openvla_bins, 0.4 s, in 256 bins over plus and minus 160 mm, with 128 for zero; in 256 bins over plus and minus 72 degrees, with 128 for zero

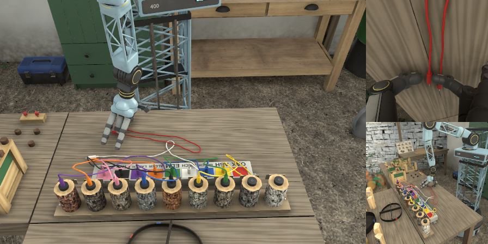R -247 26 1353, -16 75 64, -32 58 -75, 18, tips 0 -22 158, 30 125 157, 0 20 160, -30 124 157. Camera 1751, -1 -73 -69

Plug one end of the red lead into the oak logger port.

128 130 129 128 129 129 31 128 128 128 128 128 128 128 128 128 128 128 128
